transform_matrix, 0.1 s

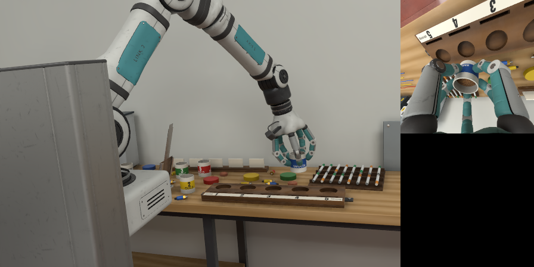R 585 -318 111, 16 -21 -97, 95 31 9, 42, tips 0 -30 146, 29 -9 146, 16 23 145, -17 23 146, -28 -9 146. Base. Camera -591 -510 427, 91 38 -18, 37 -92 -9
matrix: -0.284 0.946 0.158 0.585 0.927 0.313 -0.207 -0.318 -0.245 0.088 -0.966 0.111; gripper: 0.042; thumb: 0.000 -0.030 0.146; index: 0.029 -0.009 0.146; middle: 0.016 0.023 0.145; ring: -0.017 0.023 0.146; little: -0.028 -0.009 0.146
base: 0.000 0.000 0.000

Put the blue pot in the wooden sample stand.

matrix: -0.190 0.974 0.127 0.563 0.953 0.214 -0.215 -0.324 -0.237 0.080 -0.968 0.090; gripper: 0.027; thumb: 0.000 -0.015 0.139; index: 0.006 -0.001 0.134; middle: 0.005 0.006 0.136; ring: -0.005 0.005 0.136; little: -0.007 -0.002 0.135
